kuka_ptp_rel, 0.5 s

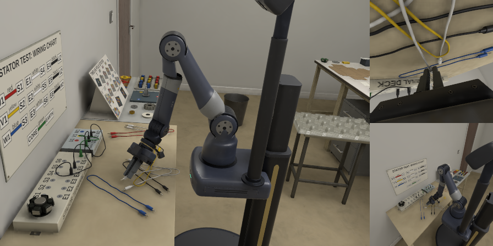R joints 0 41 127 122 38 14, 426 116 43, 48 52 -70, -73 68 0, 10. Torso joints 508. Base. Camera 274 1225 794, -4 -91 -42, -100 2 7

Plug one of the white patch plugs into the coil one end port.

PTP_REL {A1 8.73, A2 -30.79, A3 8.37, A4 -24.77, A5 -0.46, A6 15.22}
GRIP(0.5)
